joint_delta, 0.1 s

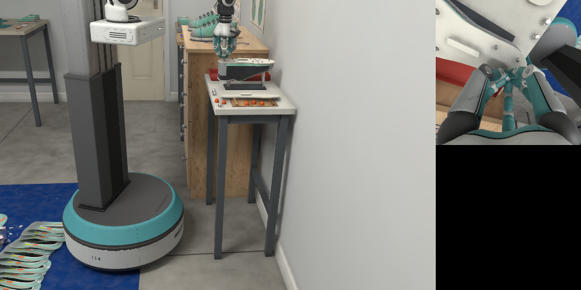R joints -33 26 120 1 34 -142, 441 257 973, 0 0 -100, -100 10 1, 9, tips 0 -12 144, 11 -4 144, 7 10 144, -8 10 144, -11 -4 144. Torso joints 772. Camera 830 -1531 1379, -20 88 -43, 97 23 3

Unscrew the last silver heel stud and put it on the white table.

R500499501498498598511t500493502i507498502m504505502r496505502l494498501
